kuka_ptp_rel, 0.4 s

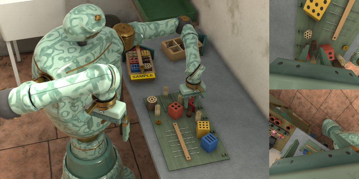R joints 148 41 -113 86 -103 135 -113, 440 -261 456, -1 0 -100, -96 -26 1, 110. L joints 87 69 -94 119 110 -97 43, 398 323 94, 0 0 -100, -60 -80 0, 34. Torso joints 348. Base. Camera 968 -748 1262, -48 57 -67, 77 64 -2

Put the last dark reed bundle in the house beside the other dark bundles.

L: PTP_REL {A1 -2.61, A2 -0.68, A3 -0.44, A4 -1.23, A5 -3.34, A6 2.84, A7 -1.30}
